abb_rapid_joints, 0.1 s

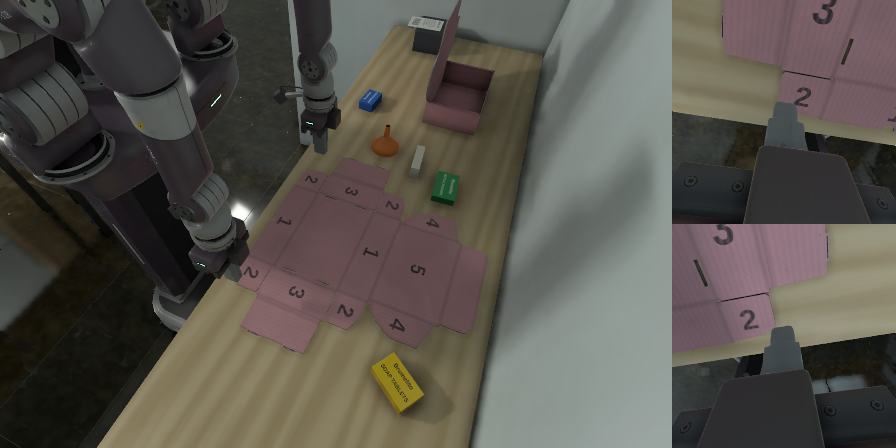R joints 2 26 35 119 -4 1 2, 324 -198 89, 0 0 -100, 0 -100 0, 0. L joints -1 23 39 115 2 4 -1, 331 184 92, 0 0 -100, 0 -100 0, 0. Torso joints 749. Base. Camera 639 -445 714, -23 55 -80, 92 40 0
T_ROB_R: MoveAbsJ [2.0,25.9,34.6,118.9,-3.8,0.6,1.8], vmax, fine, tool0;
T_ROB_R: g_MoveTo 0.0;
T_ROB_L: MoveAbsJ [-1.0,22.6,39.0,114.7,2.1,3.5,-1.2], vmax, fine, tool0;
T_ROB_L: g_MoveTo 0.0;
Set_torso [748.8];
Set_base [0.0,0.0,0.0];

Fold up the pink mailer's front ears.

T_ROB_R: MoveAbsJ [3.7,27.7,43.2,109.7,-0.6,-0.8,-3.1], vmax, fine, tool0;
T_ROB_R: g_MoveTo 0.5;
T_ROB_L: MoveAbsJ [5.5,29.1,41.0,111.4,-3.6,-1.8,-1.9], vmax, fine, tool0;
T_ROB_L: g_MoveTo 0.4;
Set_base [-0.1,0.0,0.0];
